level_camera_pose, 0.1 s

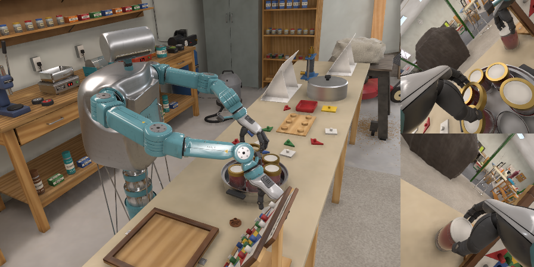R 179 711 833, 0 100 0, 71 0 -70, 63, tips 15 6 124, 24 84 125, 6 84 125. L 164 649 1162, 1 100 0, -86 0 51, 66, tips 14 -5 124, 23 -86 125, 6 -86 125. Base. Camera 818, -4 44 90, 100 8 0
R545678458500600500571500430063t500500500i500500500m500500500 L541662540501600500414500551066t500500500i500500500m500500500 B500500500

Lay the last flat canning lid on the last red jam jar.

R545678458500600500571500430068t500497500i500503500m500503500 L541662540501600500414500551051t502464494i499518498m500518496
